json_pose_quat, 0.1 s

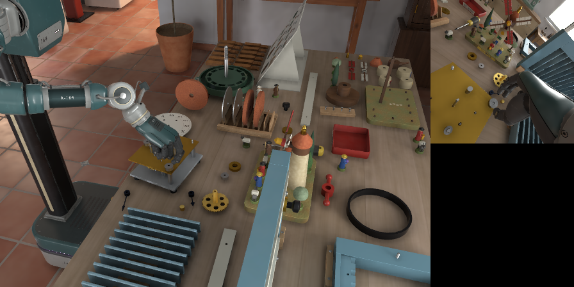R 614 -270 931, 0 0 -100, 100 -2 0, 31, tips 14 24 124, 24 70 126, 6 70 126, -10 40 66, -22 39 59. Base. Camera 968 -1025 1622, -21 76 -62, 97 25 -2
{"arm": {"position": [0.614, -0.270, 0.931], "rotation": [0.001, -0.715, -0.699, 0.001], "gripper": 0.031, "thumb": [0.014, 0.024, 0.124], "index": [0.024, 0.070, 0.126], "middle": [0.006, 0.070, 0.126], "ring": [-0.010, 0.040, 0.066], "little": [-0.022, 0.039, 0.059]}, "base": [0.000, 0.000, 0.000]}

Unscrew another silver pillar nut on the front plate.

{"arm": {"position": [0.614, -0.270, 0.922], "rotation": [-0.003, -0.712, -0.702, 0.000], "thumb": [0.015, 0.024, 0.124], "little": [-0.021, 0.039, 0.059]}}
